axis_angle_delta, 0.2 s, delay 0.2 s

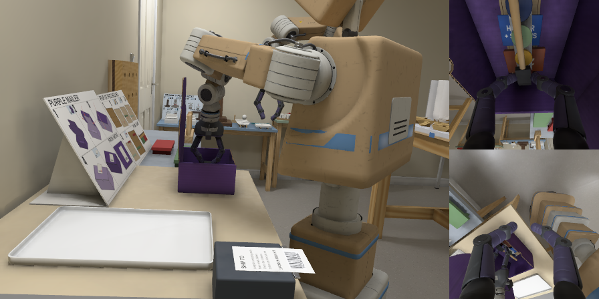R 370 -236 210, 0 0 -100, -100 -5 0, 23, tips 0 -20 146, 0 19 146. L 463 -20 61, 16 -19 -97, 77 64 0, 21, tips 0 19 146, 0 -19 147. Base. Camera -312 954 346, 58 -79 -19, -80 -60 6

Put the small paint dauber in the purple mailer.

right position: 0.0 0.0 0.0; rotation: -0.55 0.72 0.42 0.1; gripper: 2.3; thumb: 0.0 0.0 0.0; index: 0.0 0.0 0.0
left position: 0.0 0.1 0.0; rotation: 0.76 0.64 -0.06 0.1; gripper: 3.1; thumb: 0.0 0.5 0.0; index: 0.0 -0.5 0.0
base: 0.0 0.0 0.0
